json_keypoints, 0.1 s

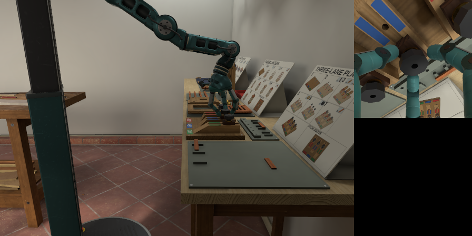R 546 -220 78, 25 -2 -97, 96 -8 25, 43, tips 0 -30 152, 26 15 152, -26 15 152. Base. Camera -27 -1055 321, 38 89 -26, 92 -39 -1
{"arm": {"points": [515.6, -217.2, 194.0, 515.3, -217.1, 70.0, 575.8, -222.4, 85.7], "thumb": [0.0, -29.8, 152.3], "index": [25.5, 14.7, 152.3], "middle": [-25.7, 14.8, 152.0]}, "base": [0.0, 0.0, 0.000]}

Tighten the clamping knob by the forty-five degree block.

{"arm": {"points": [519.8, -230.4, 194.9, 518.4, -230.6, 70.8, 575.1, -207.7, 86.2], "thumb": [0.0, -29.1, 152.5], "index": [25.4, 14.5, 152.2], "middle": [-25.3, 14.5, 152.2]}}
